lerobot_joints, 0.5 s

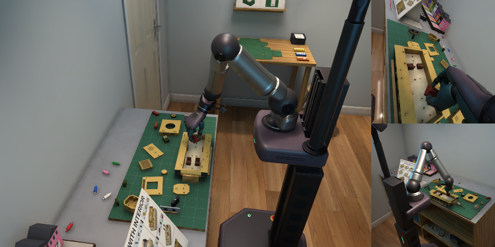R joints -14 47 -43 125 -82 -62 32, 418 -34 106, 0 0 -100, 68 73 0, 14, tips 15 26 124, 15 66 125, 7 45 62, -10 43 56, -22 42 51. Torso joints 799. Base. Camera 291 1112 1010, 12 -81 -58, -99 -15 0
{"j1.pos": -14.4, "j2.pos": 46.9, "j3.pos": -43.2, "j4.pos": 125.3, "j5.pos": -82.3, "j6.pos": -61.8, "j7.pos": 31.5, "grip.pos": 15, "thumb_x.pos": 14.9, "thumb_y.pos": 26.2, "thumb_z.pos": 123.9, "index_x.pos": 14.9, "index_y.pos": 65.8, "index_z.pos": 124.9, "middle_x.pos": 6.8, "middle_y.pos": 45.0, "middle_z.pos": 62.3, "ring_x.pos": -10.1, "ring_y.pos": 42.8, "ring_z.pos": 55.8, "little_x.pos": -21.9, "little_y.pos": 41.7, "little_z.pos": 50.8, "t1.pos": 799.1, "forward.pos": 0.0, "left.pos": 0.0, "turn_left.pos": 0.0}

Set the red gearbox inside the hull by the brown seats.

{"j1.pos": -30.8, "j2.pos": 40.8, "j3.pos": -37.9, "j4.pos": 136.0, "j5.pos": -50.3, "j6.pos": -43.4, "j7.pos": 38.8, "grip.pos": 0, "thumb_x.pos": 16.7, "thumb_y.pos": 42.1, "thumb_z.pos": 119.9, "index_x.pos": 17.0, "index_y.pos": 51.8, "index_z.pos": 120.5, "middle_x.pos": 6.8, "middle_y.pos": 44.6, "middle_z.pos": 62.5, "ring_x.pos": -10.2, "ring_y.pos": 43.1, "ring_z.pos": 55.7, "little_x.pos": -21.2, "little_y.pos": 40.9, "little_z.pos": 51.4, "t1.pos": 799.1, "forward.pos": -0.1, "left.pos": 0.0, "turn_left.pos": 0.0}
